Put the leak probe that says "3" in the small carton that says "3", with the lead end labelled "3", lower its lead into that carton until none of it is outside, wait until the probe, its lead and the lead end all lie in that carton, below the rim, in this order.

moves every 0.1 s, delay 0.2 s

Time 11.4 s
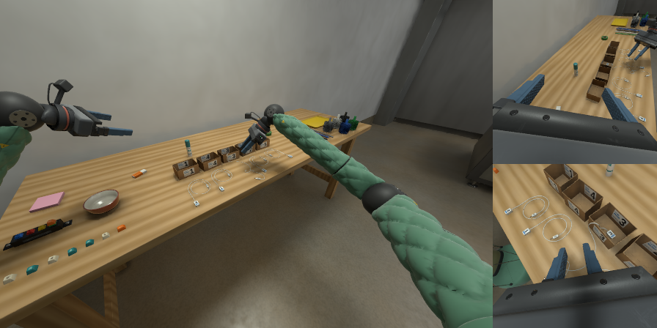C533 R497594423435575494486495599031e615598340 L391550388537542583582527450110e320611264

R526510467499515508500
R525510470499514507503
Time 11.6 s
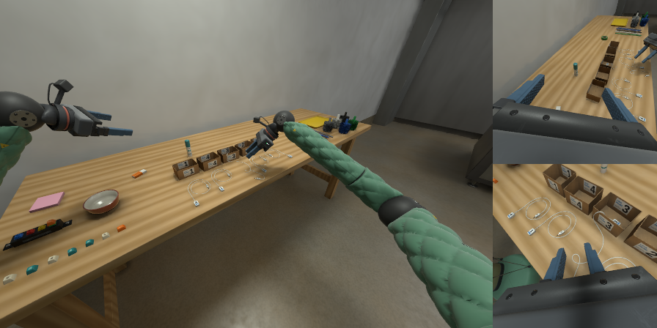C533 R503596416430571502499496600036e626604332 L391550388537542583582527450110e320611264

R520507476499512506500
R517506480499510505500
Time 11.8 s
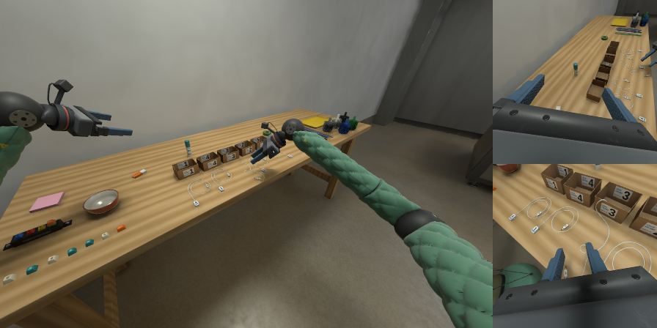C533 R508599409427567510511497599041e635610324 L391550388537542583582527450110e320611264

R512504486499506504500
R509502490500504503500
